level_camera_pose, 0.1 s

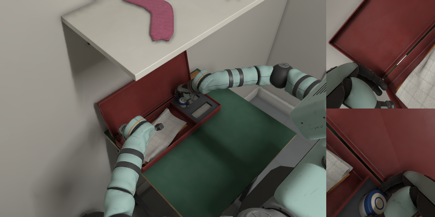R 53 881 769, 0 100 -1, -67 0 74, 39, tips 13 11 105, 18 63 105, 3 62 105. L -150 819 528, 0 100 0, 67 0 -74, 20, tips 13 -23 104, 18 -56 105, 3 -56 105. Base. Camera 919, -3 77 64, 100 4 0
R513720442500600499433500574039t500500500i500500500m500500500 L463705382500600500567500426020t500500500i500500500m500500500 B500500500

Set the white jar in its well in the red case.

R513720442500600499433500574043t500498500i500503500m500503500 Lm500501500
